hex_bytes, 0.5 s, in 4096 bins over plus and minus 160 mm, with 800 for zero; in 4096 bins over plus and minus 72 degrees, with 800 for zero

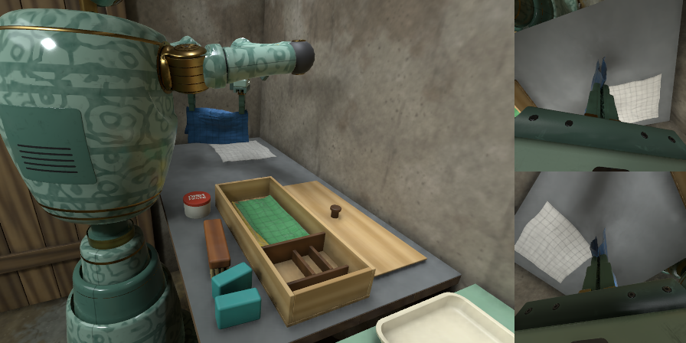R -51 227 1131, 0 100 0, -10 0 -99, 3. L -246 226 1153, 0 100 0, 9 0 100, 3. Base. Camera 1263, 1 39 92, 100 -3 0

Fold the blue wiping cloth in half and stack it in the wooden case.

800800800800800800F40800800800800800800F3E80E80D757
